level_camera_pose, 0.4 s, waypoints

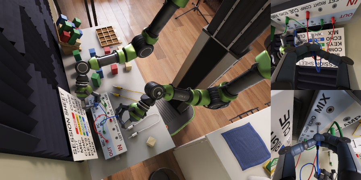R -171 873 319, 43 79 -42, 61 9 79, 0, tips 0 -7 128, 12 3 127, -12 14 133. L -35 765 221, -77 63 -10, 7 -7 -99, 0, tips 0 7 126, 12 1 128, -12 -14 132. Base. Camera 1747, 6 89 44, 100 -7 0
R457718330543579458561509579000t500500500i500500500m500500500 L491691305423563490507493401000t500500500i500500500m500500500 B500500500

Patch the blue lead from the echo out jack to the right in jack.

R457721330544579458561509579000t500508495i500499499m500486492 Lt500493496i500504498m500511495
